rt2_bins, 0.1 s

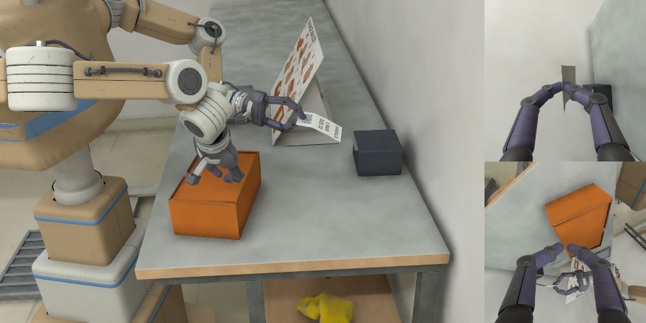R 447 -123 182, -13 54 -83, -91 27 31, 4, tips 0 -10 146, 0 10 147. L 560 153 180, 96 -25 -11, -11 1 -99, 0, tips 0 3 145, 0 -9 146. Base. Camera 761 -977 726, -26 83 -49, 96 25 -8

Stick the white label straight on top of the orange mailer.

0 128 128 128 128 128 128 246 128 128 128 128 128 128 117 116 129 128 129 124 255 128 128 128 128 128 128 128 128 128
